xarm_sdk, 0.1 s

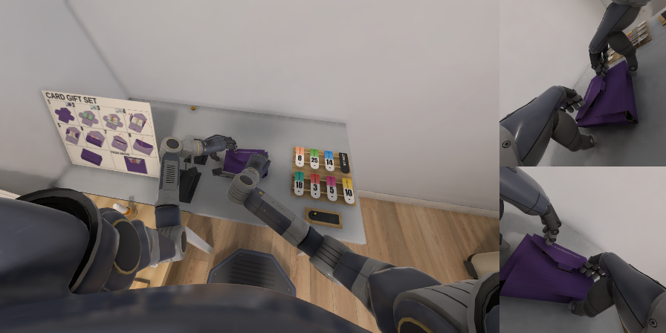R 481 56 35, 31 -5 -95, 93 -20 32, 61, tips 15 9 125, 22 85 126, 4 85 125, -12 85 121, -27 87 109. L 531 186 36, 31 -31 -90, -49 75 -43, 60, tips 15 -9 124, 21 -84 125, 4 -84 125, -12 -85 122, -28 -87 109. Base. Head 10 57. Camera 102 13 644, 53 9 -84, 17 -98 0
right.set_servo_cartesian([480.7, 56.1, 34.5, 161.6, -0.8, 78.3])
right.set_gripper_position(542)
right.move_thumb(15.0, 8.7, 124.7)
right.move_index(21.9, 84.9, 125.9)
right.move_middle(4.3, 85.0, 125.3)
right.move_ring(-12.2, 84.8, 121.2)
right.move_little(-27.5, 87.5, 109.0)
left.set_servo_cartesian([531.1, 186.2, 35.7, -154.3, 4.9, -144.5])
left.set_gripper_position(534)
left.move_thumb(15.0, -9.0, 124.2)
left.move_index(21.3, -84.4, 125.0)
left.move_middle(3.8, -84.2, 125.2)
left.move_ring(-12.4, -85.5, 121.6)
left.move_little(-27.5, -87.1, 109.3)
base.move(0.0, 0.0, 0.0)
head.move(10.0, 57.1)

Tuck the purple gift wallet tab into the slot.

right.set_servo_cartesian([480.9, 55.7, 33.9, 161.6, -0.8, 78.3])
right.set_gripper_position(547)
right.move_thumb(15.6, 8.7, 124.6)
right.move_index(20.9, 86.9, 124.9)
right.move_middle(4.1, 84.2, 126.1)
right.move_ring(-12.2, 85.0, 121.2)
right.move_little(-27.4, 87.1, 108.7)
left.set_servo_cartesian([531.5, 186.5, 34.8, -154.4, 5.0, -144.5])
left.set_gripper_position(530)
left.move_thumb(14.8, -8.7, 124.2)
left.move_index(21.3, -82.7, 124.8)
left.move_middle(4.6, -84.5, 125.2)
left.move_ring(-12.4, -85.9, 121.6)
left.move_little(-27.3, -86.9, 109.3)
